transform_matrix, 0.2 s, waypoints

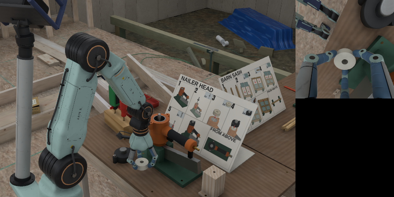R 297 26 60, 0 0 -100, 100 7 0, 48, tips 0 -31 146, 27 16 146, -29 17 146. Base. Camera -374 -888 971, 54 70 -48, 79 -61 -1
matrix: -0.075 0.997 0.004 0.297 0.997 0.075 -0.001 0.026 -0.001 0.004 -1.000 0.060; gripper: 0.048; thumb: 0.000 -0.031 0.146; index: 0.027 0.016 0.146; middle: -0.029 0.017 0.146
base: 0.000 0.000 0.000

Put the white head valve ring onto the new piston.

matrix: -0.075 0.997 0.001 0.297 0.997 0.075 -0.001 0.026 -0.001 0.001 -1.000 0.110; gripper: 0.033; thumb: 0.000 -0.019 0.142; index: 0.011 0.006 0.140; middle: -0.013 0.008 0.140
